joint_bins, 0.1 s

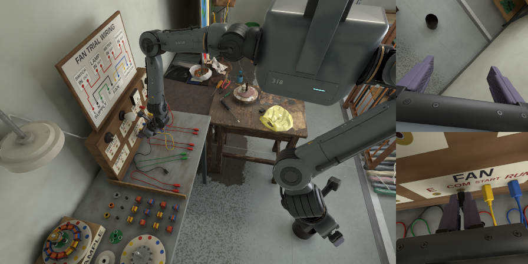R joints 4 86 -75 94 -9 -52 -13, 178 -704 100, 12 -69 -71, -99 -17 0, 12. L joints 120 -5 -139 89 -75 41 123, 457 153 387, -22 48 -85, 67 71 22, 94. Torso joints 607. Camera 771 -65 1040, -59 -28 -76, -39 92 -4

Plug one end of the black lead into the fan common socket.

128 128 128 126 128 130 128 0 128 128 128 128 128 128 128 255 128
